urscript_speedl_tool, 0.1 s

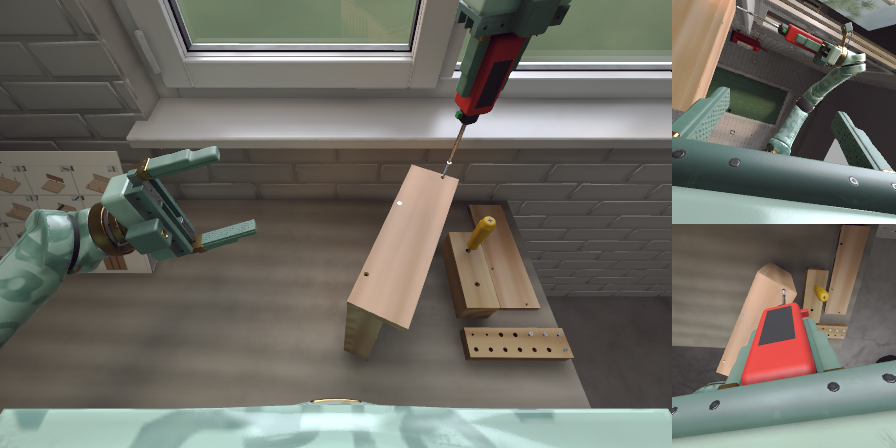R 198 234 397, 0 100 0, 96 0 28, 42. L -133 299 251, 96 -12 25, -16 -98 14, 110. Base. Head 0 55. Camera 703, 0 82 57, 100 0 0

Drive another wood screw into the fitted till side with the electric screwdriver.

speedl(in_tool([0.000, 0.000, 0.000, 0.00, 0.00, 0.00]), a=5) # right
rq_move(182) # right
speedl(in_tool([0.000, 0.000, 0.000, 0.00, 0.00, 0.00]), a=5) # left
rq_move(0) # left
set_base([0.000, 0.000, 0.00])
set_head([0.00, 0.00])
